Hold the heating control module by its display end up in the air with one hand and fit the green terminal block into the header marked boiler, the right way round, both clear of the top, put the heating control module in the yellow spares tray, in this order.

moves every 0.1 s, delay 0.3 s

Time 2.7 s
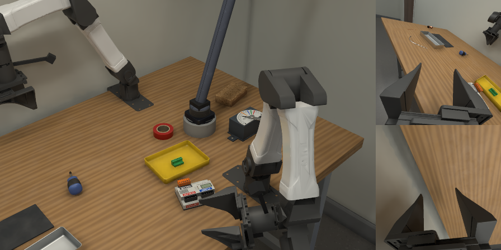C535 R386674532502600501563500422075 L510674418402520495492488599075

hold
L499500501499501499500
L498500504498504499500
L496501509496510496500
L493501515493517494500
L491501521489523491500
L490500526488527491497
L491500529487530491500
L493500530486531491500
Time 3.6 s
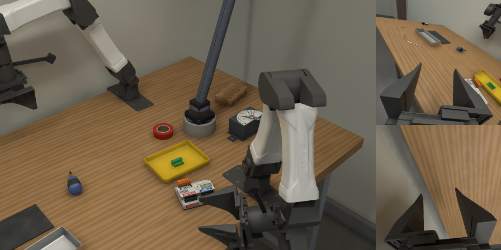C535 R386674532502600501563500422075 L508675421403524504503493600075

L496499529484531492500
L498499528484531493500
L500499527485532494500
L502499526485532494497
L503499525484532495500
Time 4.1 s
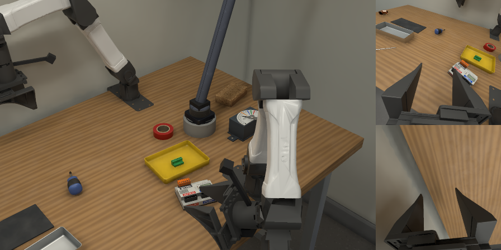C535 R386674532502600501563500422075 L504675434419543539548510587072

L504500524484532496500
L505500522484532496500
L506500520485532497500
L507500519485532498500
L508501518485532498496
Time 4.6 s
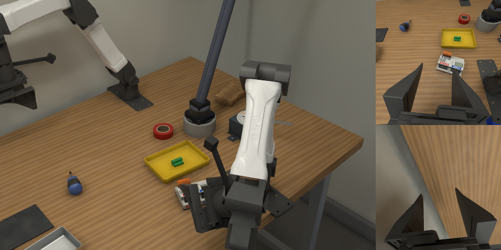C535 R386674532502600501563500422075 L505675445446559559582521554069

L508501516485532499500
L508500514485532499500
L508500513485533500500
L508499511485533500500
L508499509486533501500
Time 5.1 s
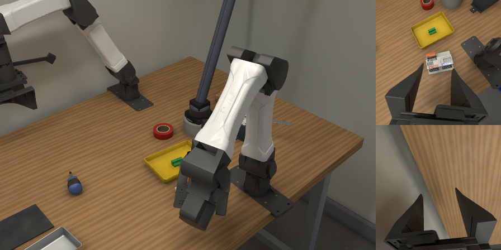C535 R386674532502600501563500422075 L508676455484578561597524495065

L507499508486533501497
L506498507486533501500
L505498506486533502500
L504499505486532502500
L503501504487530502500
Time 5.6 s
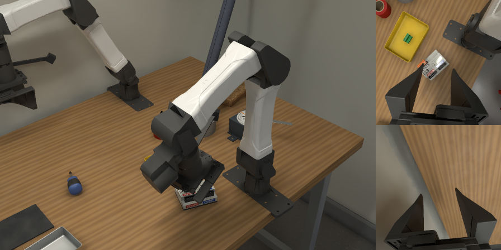C535 R386674532502600501563500422075 L511676460511590542580517442063

L502505503489525502500
L502510502493518502500
L501512501496511501500
L500511500
L500507500499502500500
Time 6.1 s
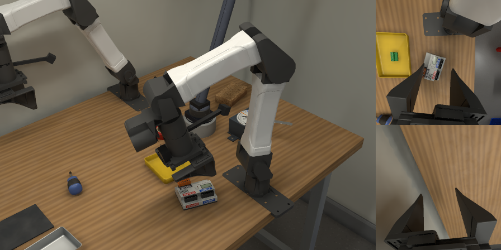C535 R386674532502600501563500422075 L513677463523596514542503409062

hold
hold
hold
L501504500
L501507500
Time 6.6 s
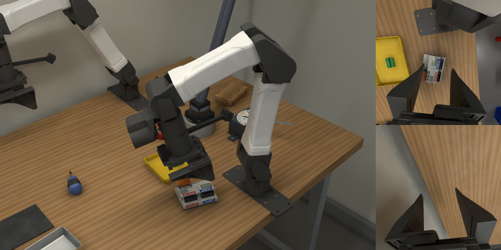C535 R386674532502600501563500422075 L513680463523597508533500406062

L502512501501500499500
L502517502502499499500
L502522502
L501524502502499500500
L501522501
L501519501501500499500
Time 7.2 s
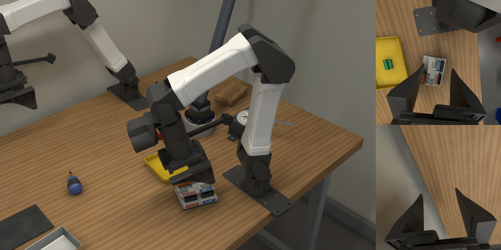C535 R386674532502600501563500422075 L513683463523597509534501406062

L501516501
L501514500
L501510500
L500506501
L500503500
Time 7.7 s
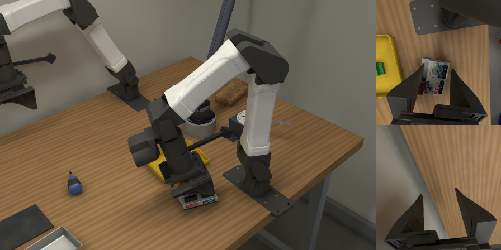C535 R386674532502600501563500422075 L514693464524597511534502406062

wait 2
L500502501
L499503500500500500460
L499503499500500500460
L499503500500500500460
L499502500500500500490
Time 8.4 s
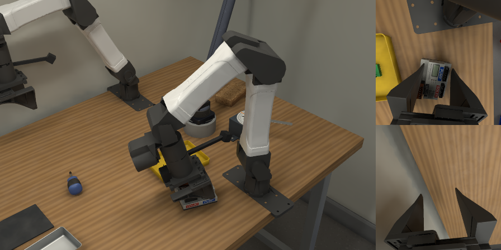C535 R386674532502600501563500422075 L514696464524596511534502406062

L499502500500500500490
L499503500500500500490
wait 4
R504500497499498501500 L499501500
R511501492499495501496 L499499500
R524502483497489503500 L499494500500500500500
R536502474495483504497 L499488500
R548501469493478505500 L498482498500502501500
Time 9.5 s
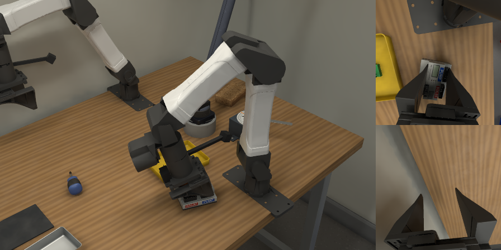C535 R386675531502600501563500422075 L514696464524596511534503406044

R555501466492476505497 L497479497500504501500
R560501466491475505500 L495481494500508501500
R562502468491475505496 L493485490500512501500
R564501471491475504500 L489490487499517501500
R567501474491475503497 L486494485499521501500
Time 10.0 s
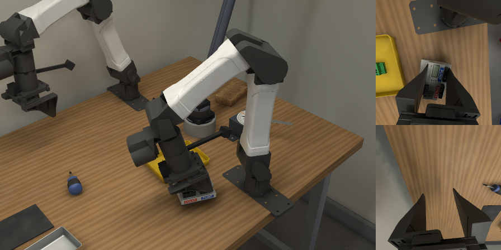C535 R403676519497600493582498443065 L513691464524597511532503405045

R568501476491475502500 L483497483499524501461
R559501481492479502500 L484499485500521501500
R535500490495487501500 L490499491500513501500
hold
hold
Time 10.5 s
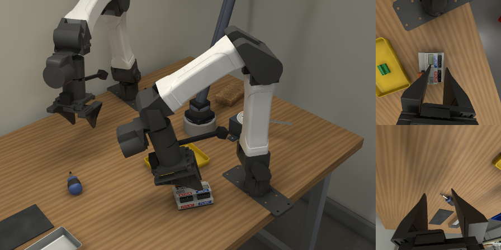C535 R434677504497597476598498480058 L507687458524597503505502400024

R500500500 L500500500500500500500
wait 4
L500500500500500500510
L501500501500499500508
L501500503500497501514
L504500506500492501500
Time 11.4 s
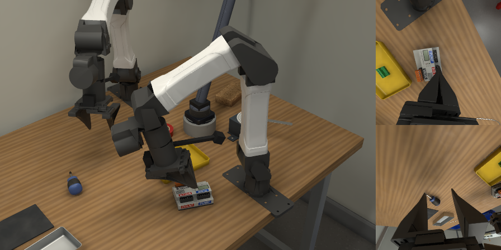C535 R443677501499596472600498491058 L505687455523597501494503400000

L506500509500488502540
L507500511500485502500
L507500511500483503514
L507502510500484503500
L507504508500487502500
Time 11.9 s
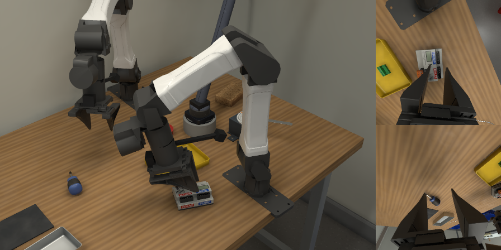C535 R443677501499596472600498491058 L507687457522597503503503400045

L504504505500492501500
L502503503500495501500
hold
L500501501500499501503
hold
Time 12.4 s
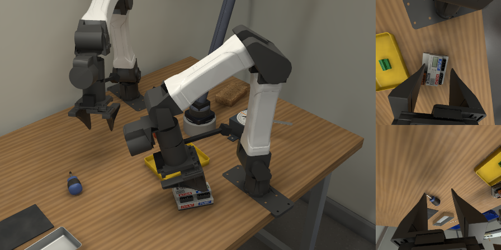C535 R443677501499596472600498491058 L510688461518598507524503403059

hold
L501501500
hold
hold
hold
L500501501
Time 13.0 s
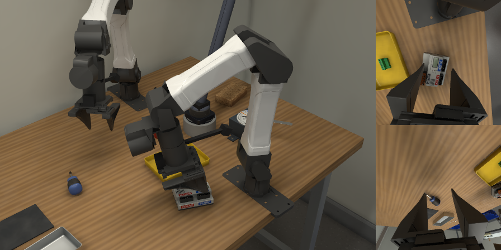C535 R443677501499596472600498491058 L510688462517598507526503403062

L500503501
L501507501
L501510501
L500513501
L500514501501499499500
L500514501
L501513501
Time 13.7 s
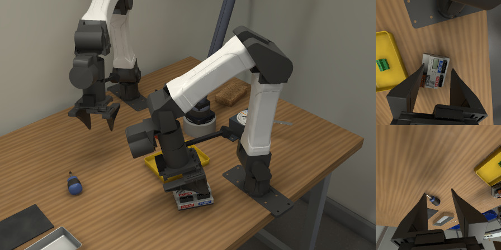C535 R443677501499596472600498491058 L510690462517598507526503403062

L501509500
L501506501
hold
hold
hold
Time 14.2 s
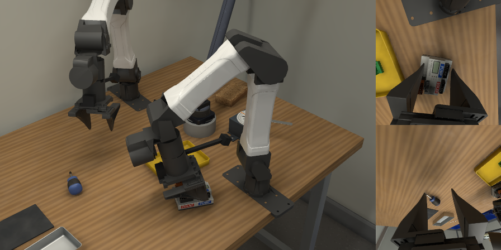C535 R443677501499596472600498491058 L510696462517598508526503404062

L501504500
L501505500
hold
L501505501500500500460
L501505501500500499460
L501505500500499499460
L501505499500499500490
L500505500500500500490
L501505500500500500490
hold
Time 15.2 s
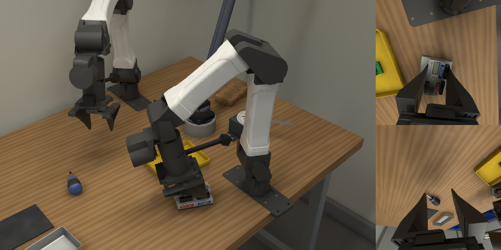C535 R443677501499596472600498491058 L510696462517598508526503404044

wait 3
R504500499499499500488 L501502500
R510500498499496500500 L501499500
R522499495497492500500 L500493498500501500500
R535499492495487500500 L498486497500504500500
R548500490493483500500 L492482493499510501500
R556500491492480500500 L486484487499516502500
R561501493491479499500 L481489483499524503500
R563502496491478498500 L478494480499530502500
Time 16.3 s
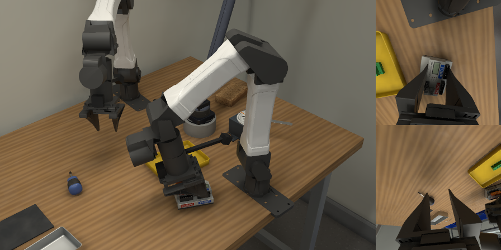C535 R450677499502595469600498500046 L510694462519598508524503403044

R562502499492479498500 L476497478499533501500
R560502502493480498500 L474498477499534500500
R551507502494483498500 L473499478499532500500
R540514503496486499500 L475500480498530500500
R525519503498491500500 L480503485498523500500
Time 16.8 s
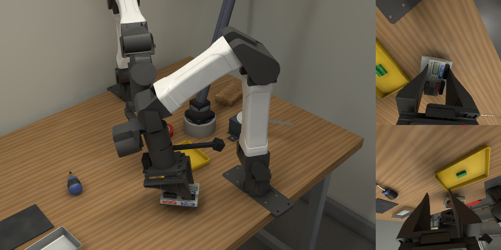C535 R478678495516590459594499533046 L501690454516599500485502401044

R512519502 L487505490499516500500
R506516501 L492505494
R502511501 L495503497499504500500
hold
R500504501500499500500
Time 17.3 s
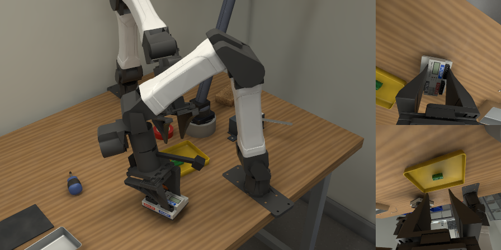C535 R494682496525587457587500550046 L492692446515599492448501414044

hold
hold
hold
L500500499
L500501499
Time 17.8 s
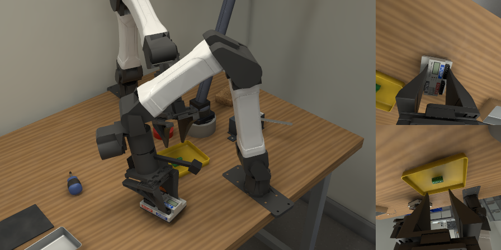C535 R495685496525586457586500551046 L490693446514599491444501417044

L500505499499501499500
L501508499
L502510499
L502509499
L501506500499501499500
L501505500
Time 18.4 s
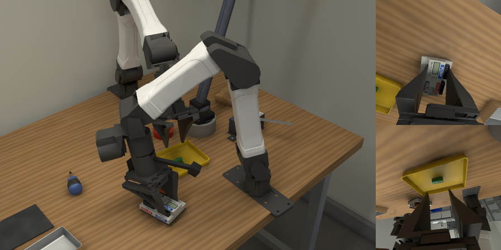C535 R495685496525586457586500551046 L490695446514599491444501417044

hold
hold
L500500500500500500500
hold
hold
hold
L499501500500500500517
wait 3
L499500500500500501500
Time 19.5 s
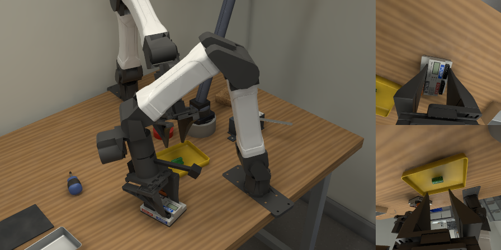C535 R495685496525586457586500551046 L490696446515599491444501417059

R501502499 L500501499501501502500
R501503498 L500499500504501506500
R502504498 L499493501509501512500
R503506498499499499500 L499488501515500518500
R503507496498499499500 L499487501519500522500
R503510496498499499500 L501490501521499525500
R502511496 L501493500521500527500
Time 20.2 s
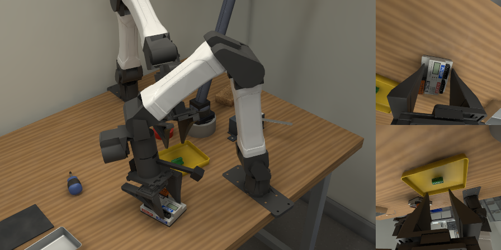C535 R495686495525587457586500551046 L490696446508600496443501418061

R503511498499499500500 L500494500518500528500
R501510498499499500500 L498495499514500527500
R501508499 L498495499510499523500
R501506499 L498497499506499516500
R501504499500499500500 L498498499503500510500
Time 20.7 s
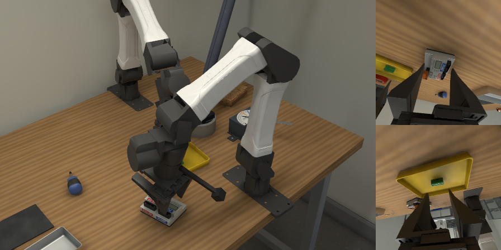C535 R496689494527585455586501551046 L490691445473593525443505418061

hold
R500503501
hold
hold
hold
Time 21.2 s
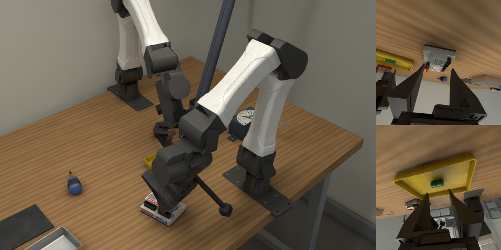C535 R496691493527584454585501552046 L490690445449578536442500418061

R500504501 L500501500
R499506501 L500503500
R499509501501499499500 L500507499500499501500
R499513502501498499500 L499510499
R499515501 L499512500
R499514501501499500500 L499511500
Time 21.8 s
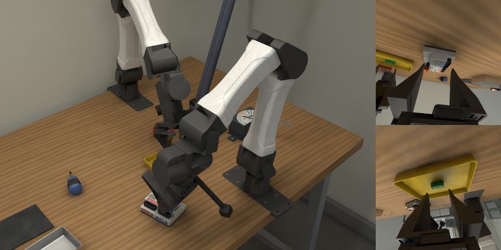C535 R496692493527584454585501552046 L490690445449578536442499418061

R499510500 L500508500
R499507500 L500505500
hold
hold
L500503501501500499500
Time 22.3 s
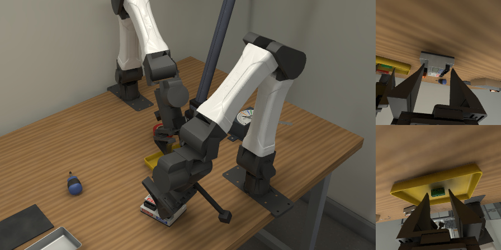C535 R496696493529584455585500553046 L489694445448578535443499418061

hold
hold
R499504501 L501503500501500500460
R499505501501500500460 L501503500501500500460
R499504500501500500460 L500503501500500499460
R499503500500499500463 L500503501500500499490
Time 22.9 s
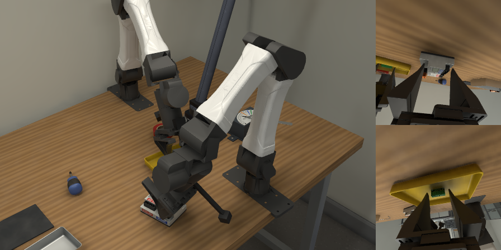C535 R496697493529584455585500553046 L489694445448578535443499418061

L501503500500499499490
L501503500500500499490
R499503501501500500500
hold
R499503501
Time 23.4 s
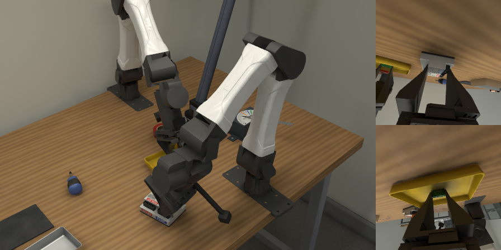C535 R496697493529584454584500554030 L489694445448577536443499418044

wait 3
R499499502 L501501500
R498494502 L501499500
R498482501 L501493500
R499469500501501499500 L501485499
R499459499501503497500 L500476499
R497457502504507495500 L498470499
R494462506509513491500 L498469502497502500500
R492469509514518487500 L499470506496504498500
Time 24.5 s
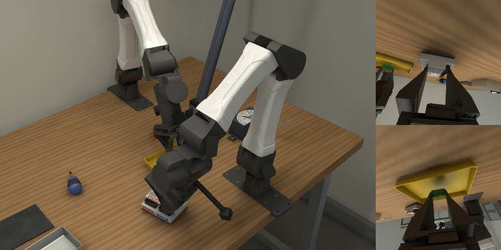C535 R495691494529585456585499553030 L490692445449578537443501418044

R491474511518522485500 L501474514494507496500
R491476512519524484500 L503477521491510494500
R491476513519525484500 L504481527488513494500
R491477514520526484500 L504483531486514494500
R491477513520526485500 L506485533485515496500
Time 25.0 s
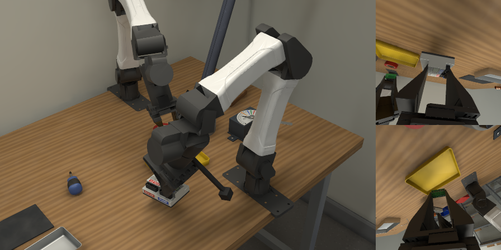C535 R492676497534588466593475527030 L491680449456583535438499422044

R491476512520526485500 L507485533484515497500
R491475511519526485500 L508485533483514501500
R491476510519526485500 L508484533483514504500
R492476508520526485500 L509484533484514507500
R493478506520525485500 L510485532485514509500
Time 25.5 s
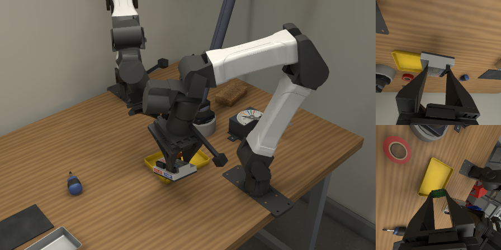C535 R487667504544587479584452476030 L494674464472593522421490440044

R496480503518522486500 L510485531487514512500
R500483500515519489500 L509486529489514513500
R506489493509513492500 L507488524492512513500
R512496487505507495500 L506490520494509512500
R514501483 L504492514496506509500
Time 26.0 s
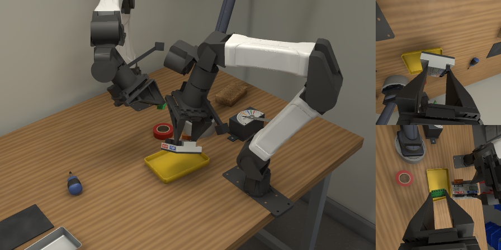C535 R484658507557581486554450432030 L499668479463592506413467464044

R516503483 L501494508498503506500
R513503488
R508502492 L498497501500501503500
hold
R501500497
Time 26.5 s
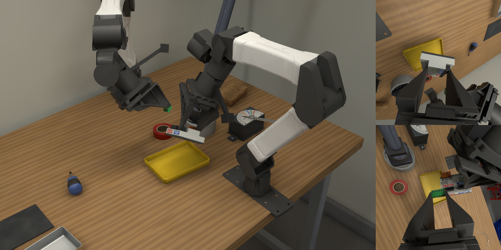C535 R489657502560579486545452424030 L502665486452588504414455477044

hold
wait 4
R502500498
R504501496
R507502494500500499500
R509504491500500498500
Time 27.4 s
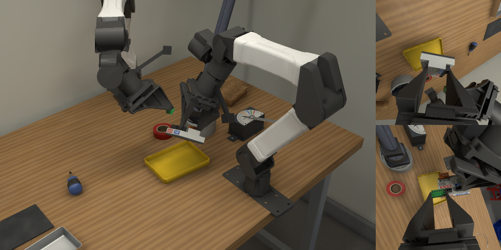C535 R491657500560579486545452424030 L502665486452588505414454478044

R510505490500500498500
R510506489500500498500
R507505491
R504505493
R502503495
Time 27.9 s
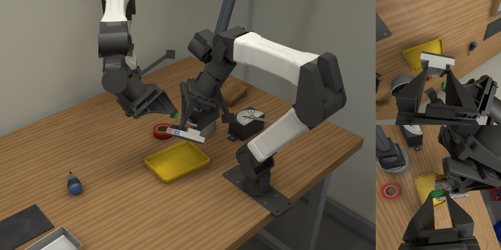C535 R494659497561578486544452424030 L502665486452588505414454478044

R502501496
hold
R501499498
hold
hold
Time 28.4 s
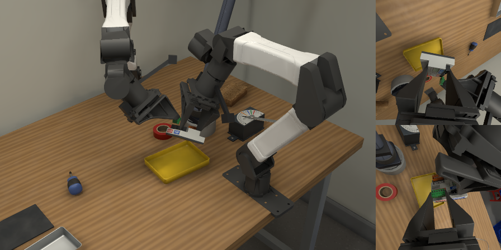C535 R495661494562577486543452424030 L502665486452588505414454478044

hold
R503500499499499499500
R503501499
R502503498
R501504499
R501504499
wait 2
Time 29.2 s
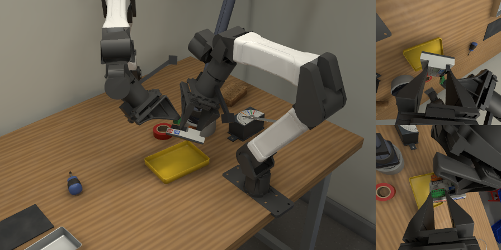C535 R495661494562577485544450425030 L502665486452588505414454478044

R501501501
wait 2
R498506501500500502500 L497497501
R495510502500501504500 L497496501501500503500
R493514503502501505500
R491518503503502507500 L498495499
R491517504504501507500 L498495498500499503500
R491518504505501507500 L499495497499500502500
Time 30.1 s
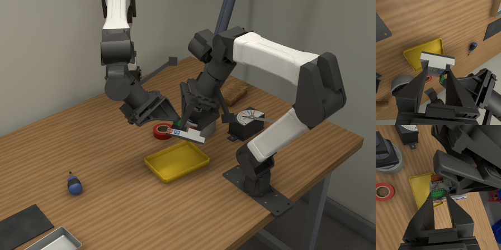C535 R495662494562577484544450425030 L502665486452588505414454478044

R491517505
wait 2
R490517495503503508500 L493491508505501505500
R489518487501505509500 L488487518509502507500
R487520484501507510500 L486485523512503508500
R484522482500507512500 L484483526513503509500
R484522482499506512500 L484482526
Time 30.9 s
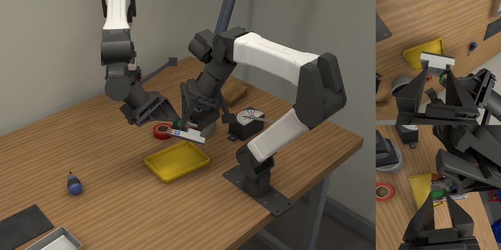C535 R495663494561578484544450425030 L502665486452588505414454478044

L485482525513503509500
R485522481
hold
hold
R488516487497504508500 L490489517509503506500
R491510492498502505500 L494495509505502503500
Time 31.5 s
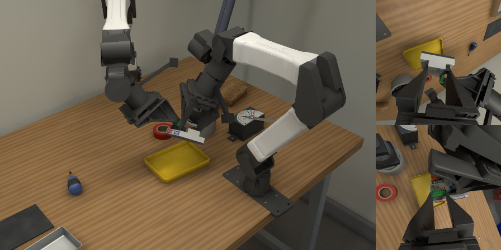C535 R494663493560579486542455421030 L502665487452587505414454478044

R494505496499501502500 L497498505503501501500
R497503498500501501512 L499499502501501500500
R497502499 L499500501
hold
R497503499500500501500 L498499502501500501500
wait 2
R497502499
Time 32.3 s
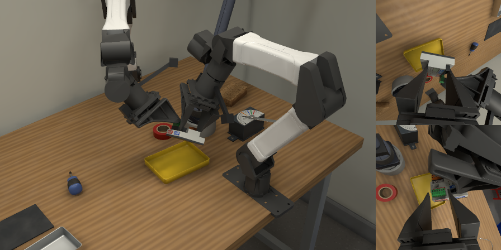C535 R494662493561578486542454421042 L502665486453588504413455479044

R494500498
R491498498
R487494497
R484491497499500501500
R485492497496497500500 L497498501502500502500
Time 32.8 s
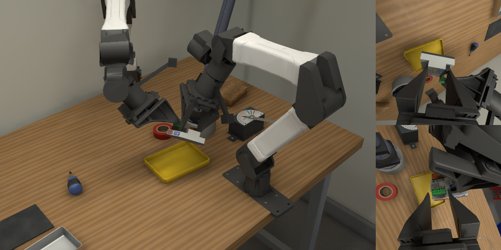C535 R494663493560579487542454422042 L502665486453588504413455479044

R488495497492494498500 L497498501503501503500
R494499497486488496500 L497498501504503504500
R497503497479481494507 L497498500506504504500
R499507498471474492500 L496499499508504505500
R498509499465468490509 L494500499510505506500
